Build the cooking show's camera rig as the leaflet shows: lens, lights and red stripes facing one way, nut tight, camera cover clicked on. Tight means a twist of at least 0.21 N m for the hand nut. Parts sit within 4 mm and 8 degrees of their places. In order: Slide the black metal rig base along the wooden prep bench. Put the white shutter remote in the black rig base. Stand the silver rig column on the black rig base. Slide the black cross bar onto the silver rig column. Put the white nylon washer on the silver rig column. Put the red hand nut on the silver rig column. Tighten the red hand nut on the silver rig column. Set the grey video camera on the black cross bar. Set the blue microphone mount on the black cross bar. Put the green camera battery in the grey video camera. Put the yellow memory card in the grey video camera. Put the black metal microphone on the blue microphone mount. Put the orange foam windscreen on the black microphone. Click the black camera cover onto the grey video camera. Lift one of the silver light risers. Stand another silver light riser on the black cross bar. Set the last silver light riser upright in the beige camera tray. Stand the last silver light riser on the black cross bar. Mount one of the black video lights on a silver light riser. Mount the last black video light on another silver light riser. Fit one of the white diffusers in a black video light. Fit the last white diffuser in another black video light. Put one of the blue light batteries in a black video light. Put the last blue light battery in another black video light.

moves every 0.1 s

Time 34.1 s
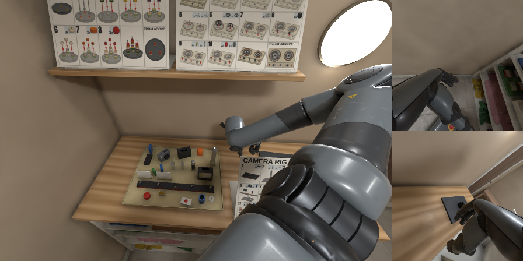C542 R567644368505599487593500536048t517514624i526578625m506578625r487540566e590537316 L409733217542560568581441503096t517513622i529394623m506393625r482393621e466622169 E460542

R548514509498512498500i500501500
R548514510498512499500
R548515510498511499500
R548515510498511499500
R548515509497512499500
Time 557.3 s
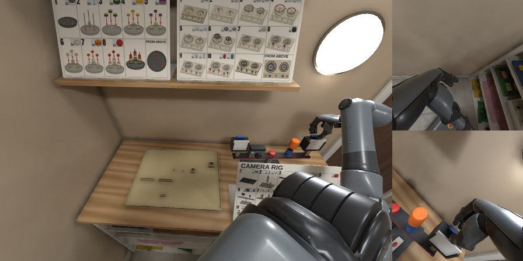C542 R644620375504600503491498600020t517528624i525563624m506565625r487542557e598597280 L409734217542560568581441503096t517513622i529394623m506393625r482393621e465623169 E460542

R510471488t500494500i501507500m500507499r500499505
R521477475t499489500i501513500m500512499r500499505
R528485467t500484500i502517500m500516499r500499506
R530491464t500482500i502518500m500517500r500499505
R528494467t500482500i502518500m500517500
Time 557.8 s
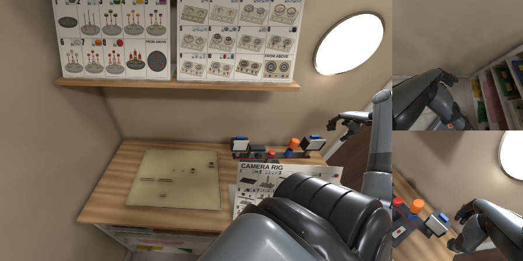C542 R655609362504600503491497600052t517513624i527581625m506582625r487540564e603592275 L409734217542560568581441503096t517513622i529394623m506393625r482393621e465623169 E460542

R523495473t500486500i501514500m500514500r500500502
R516497481r500500501
R510498488r500500501
R505499493m500501500
R503499496
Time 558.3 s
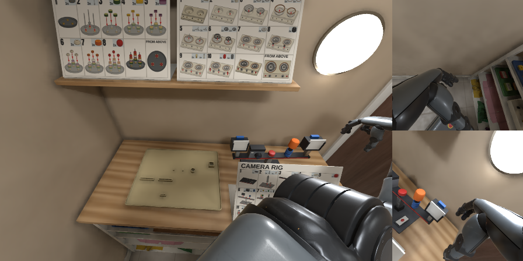C542 R663608352504600503491497600080t517499624i528595625m506595625r487540566e605590271 L409734217542560568581441503096t517513622i529394623m506393625r482393621e465623169 E460542

hold
hold
R500500500
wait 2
R495502503
R490505506500501500500
